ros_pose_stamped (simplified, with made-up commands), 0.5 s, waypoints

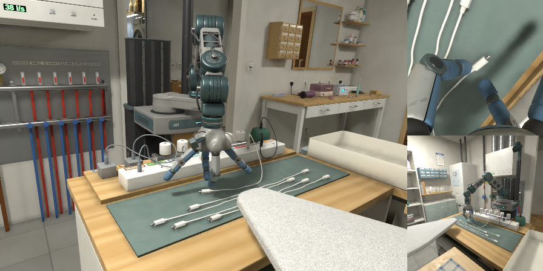R 582 -117 838, -1 0 -100, -95 31 1, 21, tips 0 -20 158, 124 0 138, 0 20 158, -124 0 138. Base. Camera 1180 -540 1180, -80 53 -28, 54 84 4
pose: {position: {x: 0.5815, y: -0.1167, z: 0.8376}, orientation: {x: 0.589, y: -0.808, z: -0.003, w: 0.002}}
gripper: {position: 0.0206}
thumb: {thumb_x: 0.0000, thumb_y: -0.0198, thumb_z: 0.1579}
index: {index_x: 0.1236, index_y: 0.0000, index_z: 0.1382}
middle: {middle_x: 0.0000, middle_y: 0.0198, middle_z: 0.1579}
ring: {ring_x: -0.1241, ring_y: 0.0000, ring_z: 0.1381}
base: {forward: 0.0000, left: 0.0000, turn_left: 0.000}

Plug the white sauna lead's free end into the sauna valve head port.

pose: {position: {x: 0.5833, y: -0.1204, z: 0.8265}, orientation: {x: 0.575, y: -0.818, z: 0.001, w: 0.000}}
gripper: {position: 0.0207}
thumb: {thumb_x: 0.0000, thumb_y: -0.0197, thumb_z: 0.1579}
index: {index_x: 0.1236, index_y: 0.0000, index_z: 0.1377}
middle: {middle_x: 0.0000, middle_y: 0.0209, middle_z: 0.1579}
ring: {ring_x: -0.1240, ring_y: 0.0000, ring_z: 0.1386}
base: {forward: -0.0004, left: 0.0000, turn_left: 0.000}
